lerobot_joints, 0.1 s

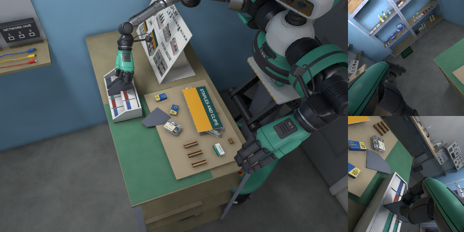R joints 98 36 -108 56 142 -53 -87, 650 -174 981, 27 6 -96, 10 99 9, 0, tips 15 39 124, 23 51 125, 6 53 125, -10 43 56, -22 41 51. L joints 11 112 24 91 109 -82 10, 432 445 1311, 0 0 -100, -100 0 0, 96, tips 15 12 123, 21 -106 124, 4 -106 125, -13 -107 122, -28 -104 102. Torso joints 293. Base. Camera 756 674 1926, -21 -53 -82, -94 34 3
{"right_j1.pos": 98.2, "right_j2.pos": 35.5, "right_j3.pos": -108.0, "right_j4.pos": 56.0, "right_j5.pos": 142.1, "right_j6.pos": -53.3, "right_j7.pos": -87.3, "right_grip.pos": 0, "right_thumb_x.pos": 14.8, "right_thumb_y.pos": 38.9, "right_thumb_z.pos": 123.7, "right_index_x.pos": 23.0, "right_index_y.pos": 51.3, "right_index_z.pos": 125.2, "right_middle_x.pos": 6.4, "right_middle_y.pos": 52.7, "right_middle_z.pos": 125.1, "right_ring_x.pos": -10.0, "right_ring_y.pos": 43.1, "right_ring_z.pos": 55.7, "right_little_x.pos": -21.9, "right_little_y.pos": 41.4, "right_little_z.pos": 51.1, "left_j1.pos": 11.1, "left_j2.pos": 112.5, "left_j3.pos": 23.9, "left_j4.pos": 90.6, "left_j5.pos": 109.3, "left_j6.pos": -81.7, "left_j7.pos": 9.8, "left_grip.pos": 100, "left_thumb_x.pos": 15.0, "left_thumb_y.pos": 12.0, "left_thumb_z.pos": 123.1, "left_index_x.pos": 21.1, "left_index_y.pos": -105.7, "left_index_z.pos": 124.2, "left_middle_x.pos": 4.0, "left_middle_y.pos": -106.2, "left_middle_z.pos": 125.3, "left_ring_x.pos": -12.5, "left_ring_y.pos": -106.9, "left_ring_z.pos": 121.5, "left_little_x.pos": -28.1, "left_little_y.pos": -104.4, "left_little_z.pos": 102.2, "t1.pos": 292.7, "forward.pos": 0.0, "left.pos": 0.0, "turn_left.pos": 0.0}

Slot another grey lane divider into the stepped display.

{"right_j1.pos": 97.6, "right_j2.pos": 35.8, "right_j3.pos": -107.8, "right_j4.pos": 56.3, "right_j5.pos": 141.9, "right_j6.pos": -52.8, "right_j7.pos": -87.5, "right_grip.pos": 0, "right_thumb_x.pos": 17.1, "right_thumb_y.pos": 52.8, "right_thumb_z.pos": 118.5, "right_index_x.pos": 21.0, "right_index_y.pos": 42.6, "right_index_z.pos": 121.6, "right_middle_x.pos": 6.1, "right_middle_y.pos": 47.1, "right_middle_z.pos": 122.5, "right_ring_x.pos": -10.1, "right_ring_y.pos": 43.3, "right_ring_z.pos": 55.6, "right_little_x.pos": -21.3, "right_little_y.pos": 41.0, "right_little_z.pos": 51.6, "left_j1.pos": 11.1, "left_j2.pos": 112.5, "left_j3.pos": 23.9, "left_j4.pos": 90.6, "left_j5.pos": 109.3, "left_j6.pos": -81.8, "left_j7.pos": 9.8, "left_grip.pos": 100, "left_thumb_x.pos": 15.0, "left_thumb_y.pos": 12.0, "left_thumb_z.pos": 123.1, "left_index_x.pos": 21.1, "left_index_y.pos": -105.7, "left_index_z.pos": 124.2, "left_middle_x.pos": 4.0, "left_middle_y.pos": -106.2, "left_middle_z.pos": 125.3, "left_ring_x.pos": -12.5, "left_ring_y.pos": -106.9, "left_ring_z.pos": 121.5, "left_little_x.pos": -28.1, "left_little_y.pos": -104.4, "left_little_z.pos": 102.2, "t1.pos": 292.7, "forward.pos": 0.0, "left.pos": 0.0, "turn_left.pos": 0.0}
